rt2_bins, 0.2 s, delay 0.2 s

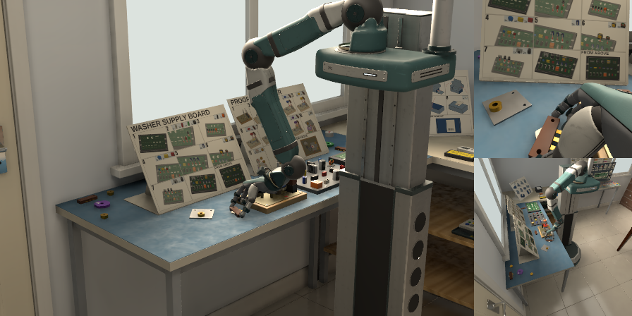R 207 -337 795, 57 -22 -79, -35 -94 0, 45, tips 15 5 125, 15 86 125, 7 44 73. Base. Camera 1635 1150 1625, -66 -69 -31, -72 69 -1

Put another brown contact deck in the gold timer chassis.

0 129 128 129 134 154 154 143 128 128 128 128 128 128 128 128 128 128 128 128
